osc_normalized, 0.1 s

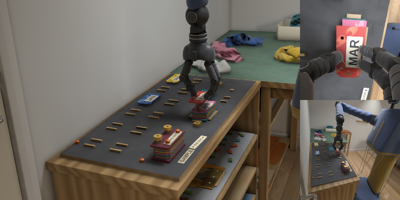R 574 -84 105, -2 0 -100, -98 -20 2, 30, tips 0 -25 177, 15 28 178, -15 28 178. Base. Camera -188 1099 617, 60 -72 -36, -78 -62 -6

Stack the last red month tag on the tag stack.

[-0.008, -0.018, -0.001, 0.000, 0.000, 0.000, 0.80, 0.000, 0.000, 0.000, 0.000, 0.000, 0.000, 0.000, 0.000, 0.000, 0.000, 0.000, 0.000]
